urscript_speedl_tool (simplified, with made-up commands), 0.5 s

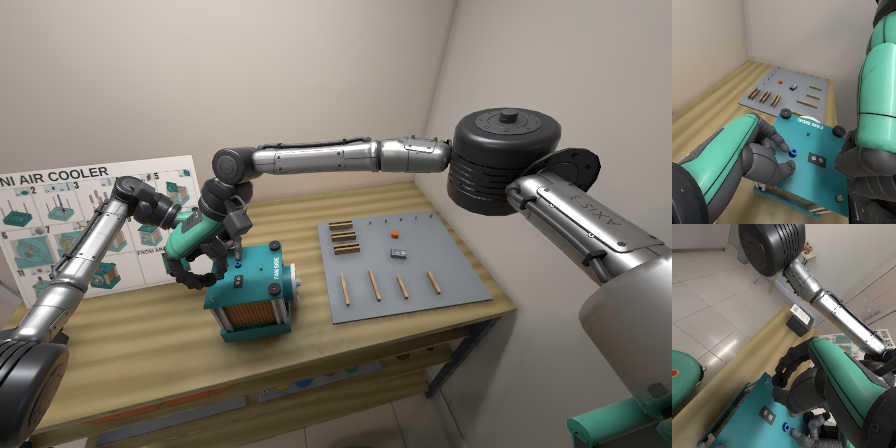R -227 392 284, 1 100 -3, -93 0 -36, 18, tips 15 29 124, 24 62 125, 6 62 125, -11 43 56, -22 42 50. L -226 445 372, 44 74 -51, -70 -7 -71, 6, tips 15 -32 124, 15 -62 125, 6 -44 74, -10 -40 66, -22 -39 59. Base. Head -14 41. Camera 610, 0 68 74, 100 -1 0

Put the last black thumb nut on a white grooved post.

right: speedl(in_tool([0.000, 0.014, 0.069, 0.01, 0.01, -0.09]), a=5)
right: rq_move(246)
right: set_thumb([0.000, 0.000, 0.000])
right: set_index([0.000, 0.000, 0.000])
right: set_middle([0.000, 0.000, 0.000])
right: set_ring([0.000, 0.000, 0.000])
right: set_little([0.000, 0.000, 0.000])
left: speedl(in_tool([0.000, 0.000, 0.000, 0.00, 0.00, 0.00]), a=5)
left: rq_move(222)
left: set_thumb([0.000, 0.000, 0.000])
left: set_index([-0.002, -0.001, 0.000])
left: set_middle([0.000, 0.000, 0.000])
left: set_ring([0.000, 0.000, 0.000])
left: set_little([0.000, 0.000, 0.000])
set_base([0.000, 0.000, 0.000])
set_head([0.00, 0.00])
